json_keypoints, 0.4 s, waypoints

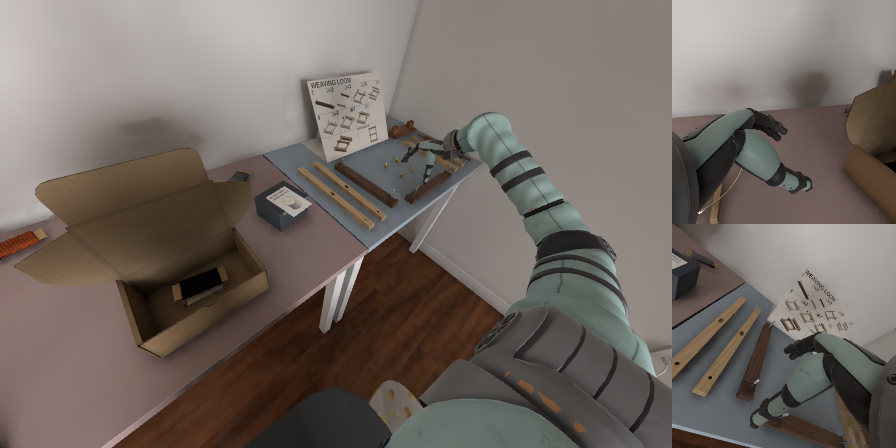R 495 -583 181, 10 8 -99, 99 -9 9, 81, tips 13 -10 103, 18 89 104, 3 90 105. L 517 335 138, 16 -78 -60, -99 -13 -9, 64, tips 12 -1 105, 18 -78 106, 3 -78 105. Base. Camera 174 -44 531, 52 -44 -73, -54 -83 11
{"right": {"points": [483.2, -591.9, 300.1, 445.6, -578.0, 176.4, 545.3, -587.4, 185.8], "thumb": [12.7, -10.5, 103.3], "index": [17.8, 89.1, 104.2], "middle": [3.4, 89.7, 105.2]}, "left": {"points": [497.6, 428.3, 210.1, 474.9, 329.2, 133.6, 558.2, 339.9, 141.5], "thumb": [12.2, -0.7, 104.8], "index": [18.1, -77.8, 105.6], "middle": [3.3, -77.5, 105.0]}, "base": [0.0, 0.0, 0.000]}

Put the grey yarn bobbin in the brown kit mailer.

{"right": {"points": [483.3, -594.2, 299.3, 445.5, -580.0, 175.6, 545.3, -589.5, 185.0], "thumb": [12.6, -10.3, 103.3], "index": [17.8, 89.0, 104.3], "middle": [3.4, 89.6, 105.3]}, "left": {"points": [496.8, 426.1, 210.8, 474.0, 327.1, 134.2, 557.5, 337.8, 142.2], "index": [18.1, -77.7, 105.6], "middle": [3.3, -77.4, 105.0]}, "base": [-7.9, -28.1, 0.089]}
